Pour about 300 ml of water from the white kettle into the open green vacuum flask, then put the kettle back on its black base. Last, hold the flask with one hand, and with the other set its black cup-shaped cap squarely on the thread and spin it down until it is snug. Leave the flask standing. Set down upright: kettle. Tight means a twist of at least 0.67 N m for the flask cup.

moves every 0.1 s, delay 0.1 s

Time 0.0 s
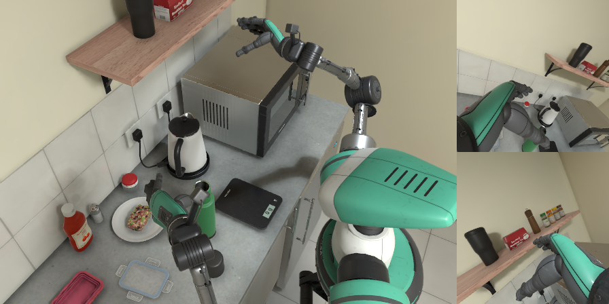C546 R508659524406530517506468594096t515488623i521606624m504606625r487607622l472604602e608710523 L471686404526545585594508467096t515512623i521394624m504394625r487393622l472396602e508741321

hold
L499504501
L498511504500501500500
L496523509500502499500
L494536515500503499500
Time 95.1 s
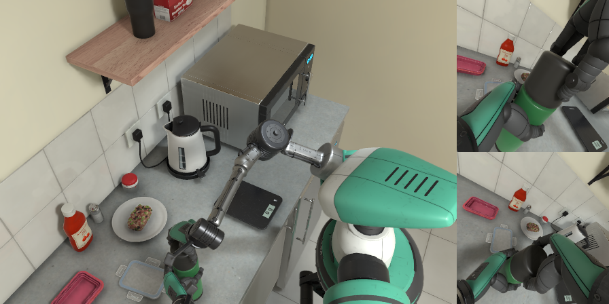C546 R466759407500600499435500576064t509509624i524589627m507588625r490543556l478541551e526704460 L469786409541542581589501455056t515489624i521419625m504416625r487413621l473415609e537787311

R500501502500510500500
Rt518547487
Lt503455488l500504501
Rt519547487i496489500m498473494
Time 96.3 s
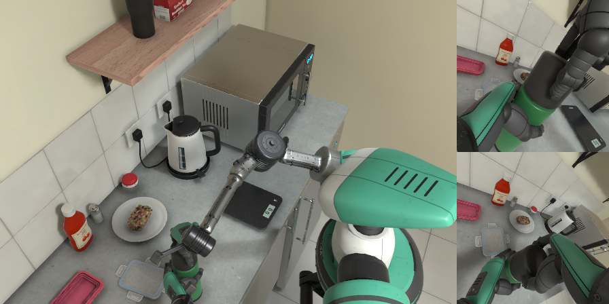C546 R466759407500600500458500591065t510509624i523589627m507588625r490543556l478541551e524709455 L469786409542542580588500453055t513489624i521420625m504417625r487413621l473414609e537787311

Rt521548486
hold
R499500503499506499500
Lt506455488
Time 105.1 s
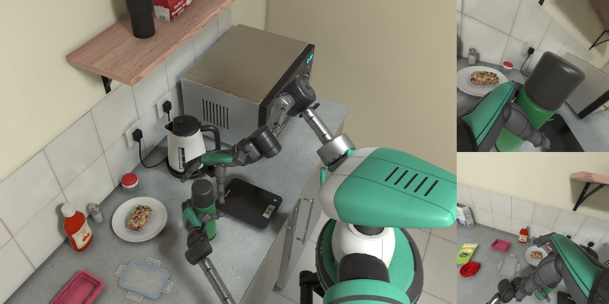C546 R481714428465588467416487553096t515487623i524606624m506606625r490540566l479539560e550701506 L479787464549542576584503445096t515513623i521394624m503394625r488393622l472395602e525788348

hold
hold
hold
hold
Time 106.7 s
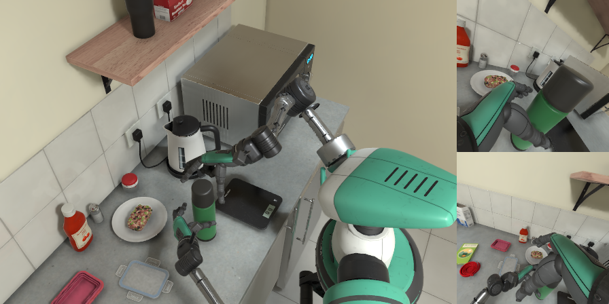C546 R481715428465588467416487553096t515487623i524606624m506606625r490540566l479539560e550701506 L472784453549542577584503445096t515513623i521394624m504394625r488393622l472395602e523786341

L482492472
L483492473
L486494477
L490495484
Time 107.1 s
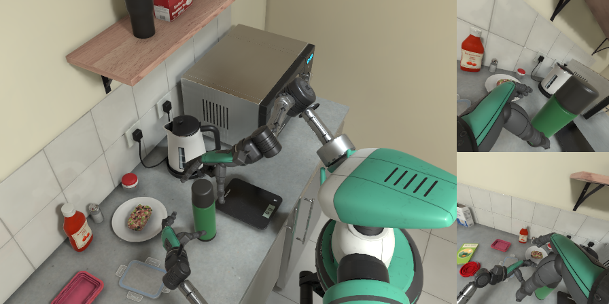C546 R481714428465588467416487553096t515487623i524606624m506606625r490540566l479539560e550701506 L466781443549542576584503445096t515513623i521394624m504394625r488393622l472395602e522784336

L494497491
hold
hold
hold
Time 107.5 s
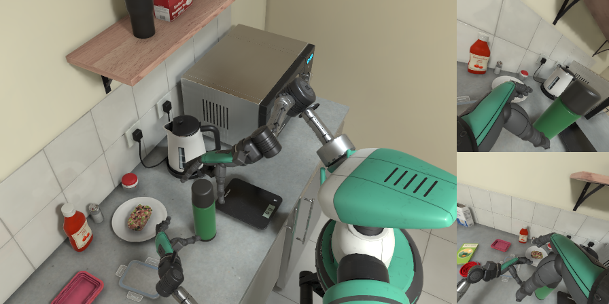C546 R481714428465588467416487553096t515487623i524606624m506606625r490540566l479539560e550701506 L462779437549542577584503445096t515513623i521394624m504394625r488393622l472395602e521783335

hold
hold
hold
hold
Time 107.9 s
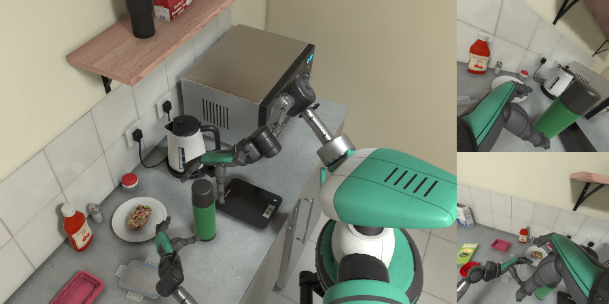C546 R481714428465588467416487553096t515487623i524606624m506606625r490540566l479539560e550701506 L462779437549542576584503445096t515513623i521394624m504394625r488393622l472395602e521783335

hold
hold
hold
hold
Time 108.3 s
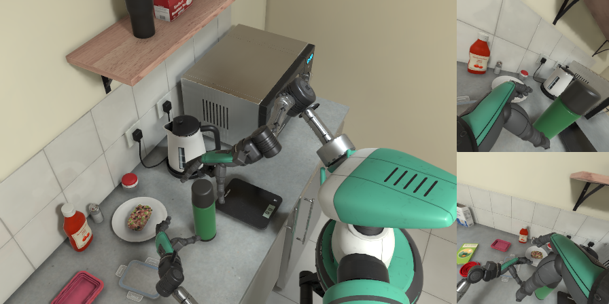C546 R481714428465588467416487553096t515487623i524606624m506606625r490540566l479539560e550701506 L462779437549542576584503445096t515513623i521394624m504394625r488393622l472395602e521783335

hold
hold
hold
hold
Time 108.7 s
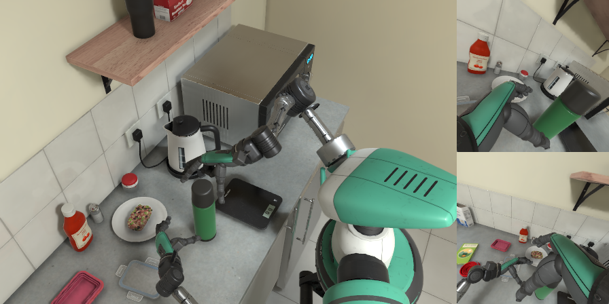C546 R481714428465588467416487553096t515487623i524606624m506606625r490540566l479539560e550701506 L462779437549542576584503445096t515513623i521394624m504394625r488393622l472395602e521783335

L500500500
hold
hold
hold
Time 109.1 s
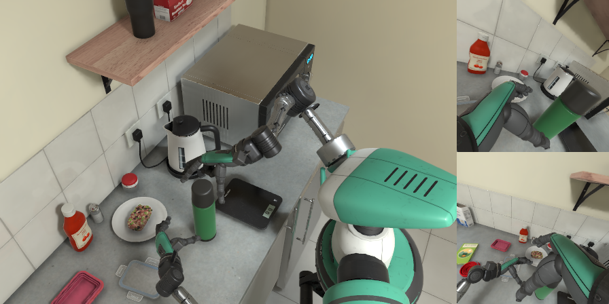C546 R481714428465588467416487553096t515487623i524606624m506606625r490540566l479539560e550701506 L462779437549542576584503445096t515513623i521394624m504394625r488393622l472395602e521783335

hold
hold
hold
hold
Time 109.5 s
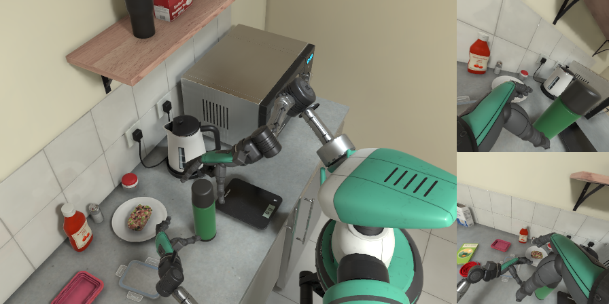C546 R481714428465588467416487553096t515487623i524606624m507606625r490540566l479539560e550701506 L462779437549542576584503445096t515513623i521394624m504394625r488393622l472395602e521783335

hold
hold
hold
hold
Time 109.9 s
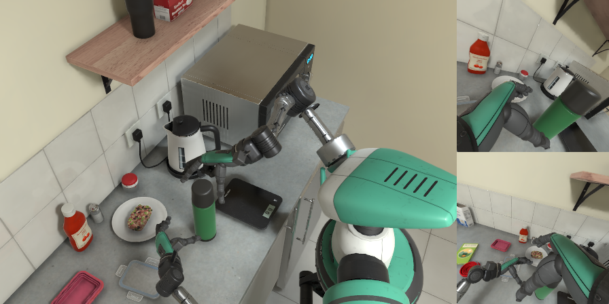C546 R481714428465588467416487553096t515487623i524606624m506606625r490540566l479539560e550701506 L462779437549542576584503445096t515513623i521394624m504394625r488393622l472395602e521783335

hold
hold
hold
hold
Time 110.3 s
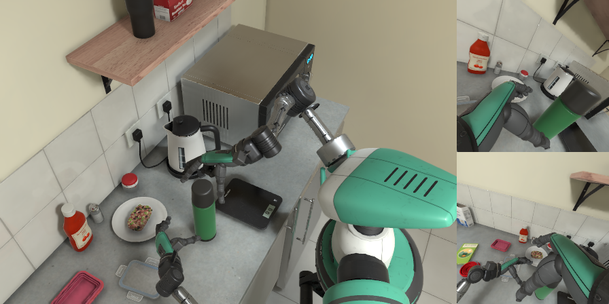C546 R481714428465588467416487553096t515487623i524606624m506606625r490540566l479539560e550701506 L462779437549542576584503445096t515513623i521394624m504394625r488393622l472395602e521783335

hold
hold
hold
hold
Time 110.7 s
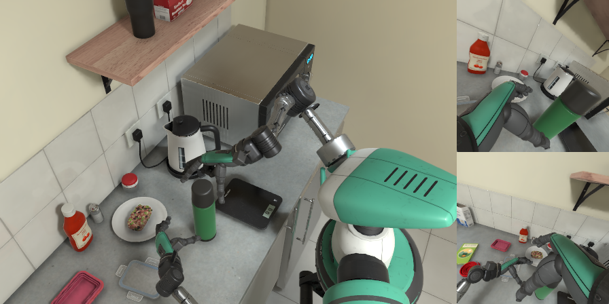C546 R481714428465588467416487553096t515487623i524606624m507606625r490540566l479539560e550701506 L462779437549542576584503445096t515513623i521394624m504394625r488393622l472395602e521783335

done
